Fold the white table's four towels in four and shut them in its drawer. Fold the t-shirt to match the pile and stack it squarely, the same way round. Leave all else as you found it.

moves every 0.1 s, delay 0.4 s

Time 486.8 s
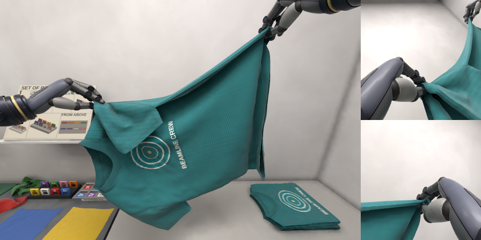C517 R562474357484559579488420558000t512553618i523555625m503560626r488551622l472553610e617526274 L440517347561543566470590469000t516460625i522448626m509448626r487453622l473451609e377583271 E500516

R509515499497500500500 L500480505497501503500
R503508499 L499490502
hold
hold
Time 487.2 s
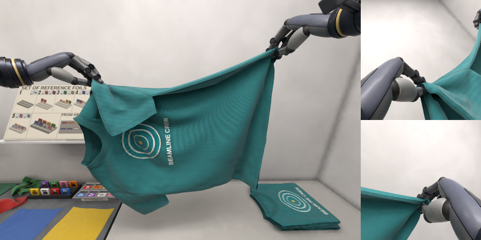C517 R570487357485565574487424564000t512553618i523555625m503560626r488551622l472553610e624533271 L438502352560554559461584462000t516460625i522448626m509448626r487453622l473451609e384567284 E500516

hold
L500499500
hold
R502499499
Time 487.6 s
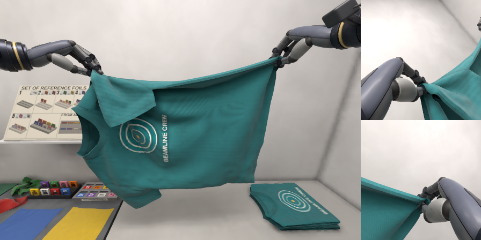C517 R572492357485567573487426566000t512553618i523555625m503560626r488551622l472553610e625535270 L438497354559558556458582460000t516460625i522448626m509448626r487453622l473451609e387560287 E500516

hold
hold
hold
hold
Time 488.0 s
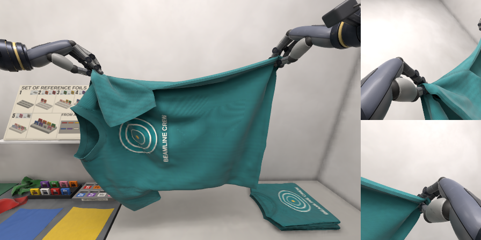C517 R572491357485567573487426566000t512553618i523555625m503560626r488551622l472553610e626535270 L438497354559558557458582461000t516460625i522448626m509448626r487453622l473451609e387560287 E500516

R501500499
hold
hold
hold
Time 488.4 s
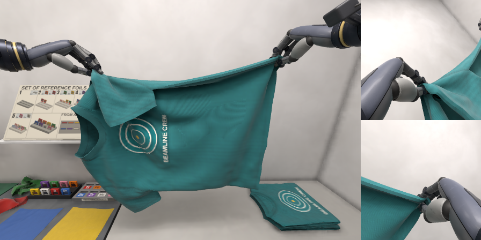C517 R572491357485567573487426566000t512553618i523555625m503560626r488551622l472553610e626535270 L438497354559557557458582461000t516460625i522448626m509448626r487453622l473451609e388560287 E500516

hold
hold
hold
hold
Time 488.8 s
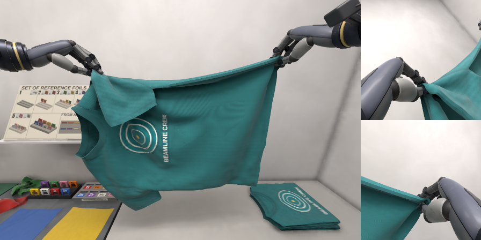C517 R573491357485567573487426566000t512553618i523555625m503560626r488551622l472553610e626535270 L438497354559557557458582461000t516460625i522448626m509448626r487453622l473451609e387560287 E500516

hold
hold
hold
hold
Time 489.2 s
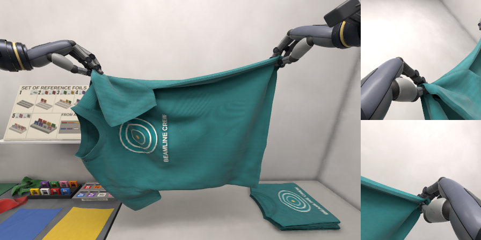C517 R573491357485567573487426566000t512553618i523555625m503560626r488551622l472553610e626535270 L438497354559557557458582461000t516460625i522448626m509448626r487453622l473451609e388560287 E500516

hold
hold
hold
R503502504501501500500 L502501504
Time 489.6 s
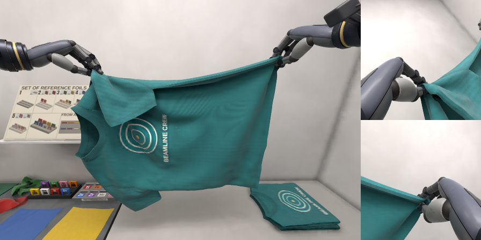C517 R573491357485567573487426566000t512553618i523555625m503560626r488551622l472553610e626535270 L438497354559557557458582461000t516460625i522448626m509448626r487453622l473451609e388560287 E500516

R507505509 L505503509500499500500
R511508515501501500500 L509506514500497500500
R513510519502501500500 L511507518501496500500
R513510519502501500500 L512507519501497499500
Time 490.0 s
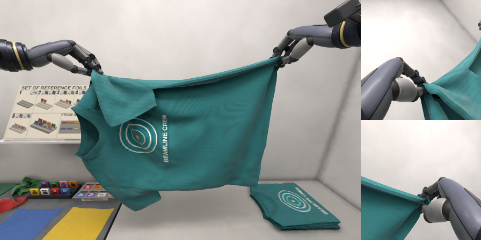C517 R573491357485567573487426566000t512553618i523555625m503560626r488551622l472553610e626535270 L438497354559557557458582461000t516460625i522448626m509448626r487453622l473451609e388560287 E500516

R513510519502502501500 L511508519501497499500
R512510519 L509508519501496499500
R511510518502501500500 L509508518501496499500
R510510518502502500500 L508508518501496500500
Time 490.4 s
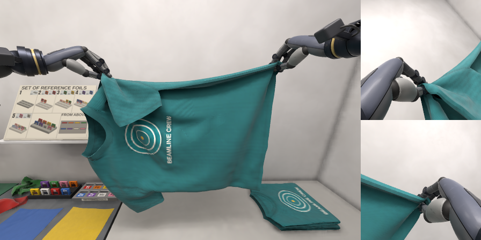C517 R577495364486565575488424564000t512553618i523555625m503560626r488551622l472553610e626538271 L442499361557557559460582460000t516460625i522448626m509448626r487453622l473451609e389561289 E500516

R510510519502502500500e500503502 L508508519501496500500
R508510519502501500500 L508508519501497499500
R508510519502501500500 L507509519501497499500
R507511520502502500500 L505509519500496500500
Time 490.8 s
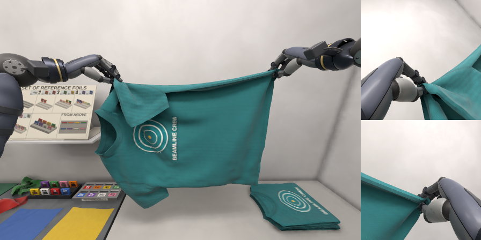C517 R582500373487563576490423562000t512553618i523555625m503560626r488551622l472553610e627541272 L446503370555555563463583459000t516460625i522448626m509448626r487453622l473451609e393563292 E500516

R506511520502502501500 L504509520500496500500e505502503
R504511519502502501500 L503509519501496499500e505503504
R502510519 L503509519501496499500e506504504
R501510519502501500500 L502509519501497499500
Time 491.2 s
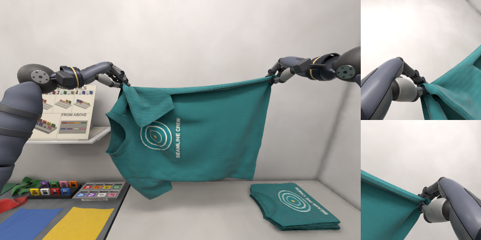C517 R586504382489561578491421561000t512553618i523555625m503560626r488551622l472553610e626543274 L449507379552554566466584458000t516460625i522448626m509448626r487453622l473451609e396565295 E500516

R501511520502501500500 L500509519501497500500
R500511520502500500500 L500510520501496500500
R500511520502500500500 L500510520501496499500
R500510520503501500500 L500510519502496499500
